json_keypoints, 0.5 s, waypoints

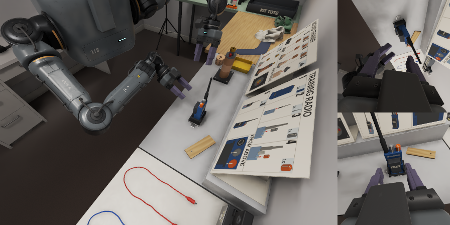R 409 154 156, 85 20 -49, 23 -97 0, 57. L 403 261 274, 18 -41 -90, 95 -18 27, 67. Base. Camera 717 -269 673, -43 43 -80, 71 71 0
{"right": {"points": [306.9, 129.5, 214.4, 400.0, 191.2, 155.8, 417.8, 115.9, 156.0]}, "left": {"points": [381.5, 310.2, 381.8, 444.6, 253.7, 286.2, 361.9, 269.1, 262.5]}, "base": [0.0, 0.0, 0.000]}

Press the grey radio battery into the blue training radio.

{"right": {"points": [293.3, 126.7, 235.3, 386.5, 188.1, 176.7, 404.2, 112.7, 176.9]}, "left": {"points": [381.5, 310.2, 381.8, 444.7, 253.7, 286.3, 362.0, 269.1, 262.5]}}
